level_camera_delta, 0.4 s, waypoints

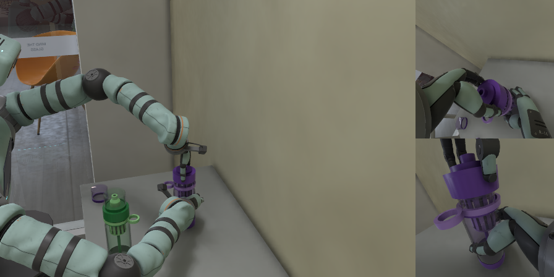R -70 728 1088, -43 55 71, 85 -1 52, 51, tips 14 9 104, 18 71 105, 4 74 105. L -62 616 1079, 0 100 0, -9 0 -100, 58, tips 14 -5 105, 17 -76 105, 2 -76 105. Base. Camera 1606, 0 43 90, 100 -1 0

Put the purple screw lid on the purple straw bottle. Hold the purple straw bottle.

R500503500500500500485t504549479i499467492m500480496 L501508500500500500485t502449482i499536493m502519496 B500500500
